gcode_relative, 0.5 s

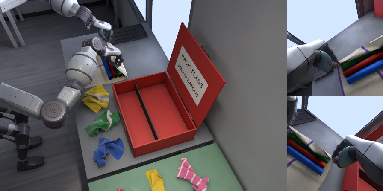R 829 -88 133, 3 1 -100, 99 15 3, 0, tips 21 56 150, 31 67 153, 6 67 152. L 841 190 116, 2 1 -100, -100 0 -2, 0, tips 21 -53 151, 29 -68 154, 6 -65 152. Base. Camera 635 -1239 1254, 20 59 -78, 95 -32 0

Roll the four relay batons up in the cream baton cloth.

T1 G91 G1 X-17.7 Y-0.2 Z1.3
T2 G91 G1 X-15.4 Y0.0 Z0.3
